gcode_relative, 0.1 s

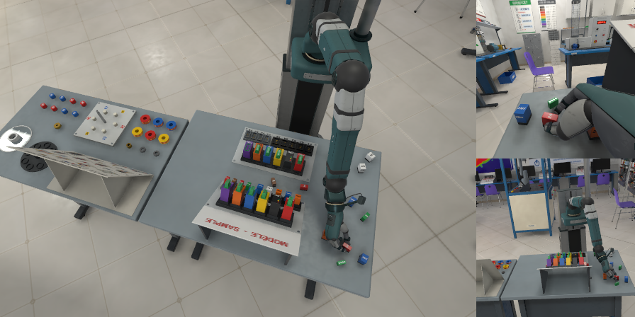R 750 118 22, 41 57 -71, 81 -59 0, 3, tips 15 34 124, 16 60 125, 6 44 66. Base. Camera 1026 -186 1044, -51 -10 -86, -11 99 -5

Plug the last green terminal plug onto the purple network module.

G91 G1 X-0.7 Y-2.0 Z5.1 A-0.2 B-0.4 C0.0 S11.6
M100 (thumb) -0.1 -3.3 0.2
M100 (index) -0.9 3.6 -0.2
M100 (middle) 0.1 0.0 2.1
